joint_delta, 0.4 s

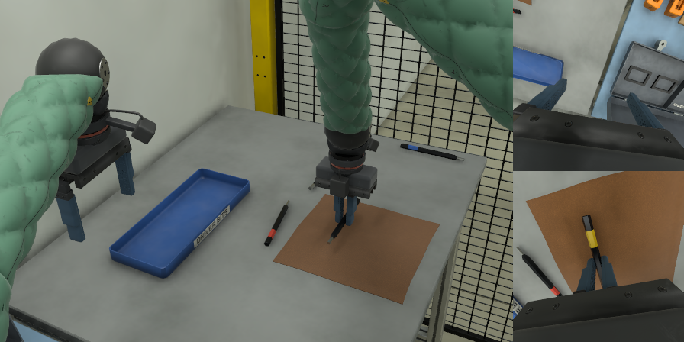R joints 135 -7 144 127 62 33 13, 558 -481 45, -1 0 -100, -100 8 1, 12. L joints 103 18 -87 87 -79 97 -111, 803 -71 279, 0 0 -100, 0 100 0, 110. Torso joints 605. Base. Camera 298 464 766, 37 -77 -53, -91 -41 -4

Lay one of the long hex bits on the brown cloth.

R466502505494554494459497 B500500500
